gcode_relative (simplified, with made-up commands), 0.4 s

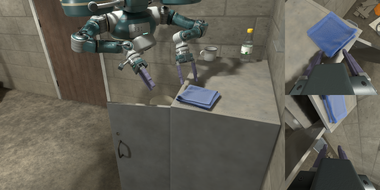R 420 -65 984, 70 25 -67, 69 0 72, 36. L 408 152 958, 50 -3 -86, -6 -100 0, 68. Camera 1237 -397 1435, -82 29 -49, 36 93 -7

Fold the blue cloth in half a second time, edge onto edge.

T1 G91 G1 X22.9 Y48.7 Z-22.4 A-4.1 B-6.0 C12.1 S35.8
